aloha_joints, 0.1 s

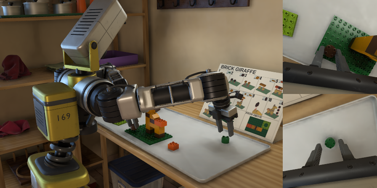R joints 105 39 -115 85 -88 66 46, 558 -221 55, 24 -1 -97, -1 -100 0, 46. L joints 85 31 -94 140 -114 101 126, 306 101 42, 32 11 -94, 31 -95 0, 30. Torso joints 318. Base. Camera -346 -1005 549, 52 81 -27, 84 -54 -3
[1.480, 0.538, -1.644, 2.439, -1.992, 1.762, 2.194, 0.27, 1.824, 0.676, -2.005, 1.487, -1.530, 1.149, 0.807, 0.42, 0.318, 0.000, 0.000, 0.000]

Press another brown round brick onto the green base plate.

[1.473, 0.541, -1.651, 2.439, -2.005, 1.762, 2.206, 0.18, 1.824, 0.676, -2.004, 1.487, -1.530, 1.149, 0.808, 0.42, 0.318, 0.000, 0.000, 0.000]
